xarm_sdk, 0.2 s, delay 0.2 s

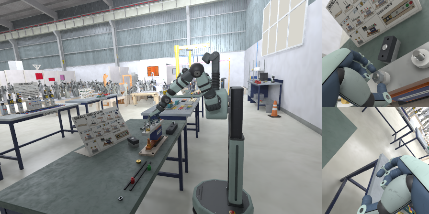R 509 -408 315, 0 0 -100, 98 -20 0, 26, tips 13 13 91, 13 66 91, 5 37 62, -8 34 55. L 479 353 168, 1 -1 -100, -94 -34 0, 14, tips 14 -20 90, 14 -58 91, 5 -37 62, -9 -34 55. Base. Camera 51 1452 518, 31 -93 -19, -95 -31 -6
right.set_servo_cartesian([509.1, -407.8, 314.6, 179.8, 0.1, 78.6])
right.set_gripper_position(272)
right.move_thumb(13.1, 12.8, 90.6)
right.move_index(13.2, 65.8, 91.1)
right.move_middle(5.2, 36.6, 62.1)
right.move_ring(-8.4, 33.8, 55.5)
left.set_servo_cartesian([478.8, 352.8, 167.7, -179.9, -0.5, -70.4])
left.set_gripper_position(153)
left.move_thumb(14.3, -20.4, 90.2)
left.move_index(14.2, -58.2, 91.4)
left.move_middle(5.4, -36.9, 61.9)
left.move_ring(-8.7, -33.9, 55.1)
base.move(0.0, 0.0, 0.0)

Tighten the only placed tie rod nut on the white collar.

right.set_servo_cartesian([509.6, -409.4, 313.7, 179.8, 0.1, 78.6])
right.set_gripper_position(273)
right.move_thumb(12.7, 12.5, 90.6)
right.move_index(13.1, 65.8, 91.0)
right.move_middle(5.2, 37.0, 62.0)
right.move_ring(-8.4, 33.8, 55.6)
left.set_servo_cartesian([478.8, 351.0, 167.5, -180.0, -0.7, -20.5])
left.set_gripper_position(157)
left.move_thumb(14.4, -19.6, 90.0)
left.move_index(14.2, -58.1, 91.5)
left.move_middle(5.4, -36.7, 61.1)
left.move_ring(-8.7, -33.9, 55.2)
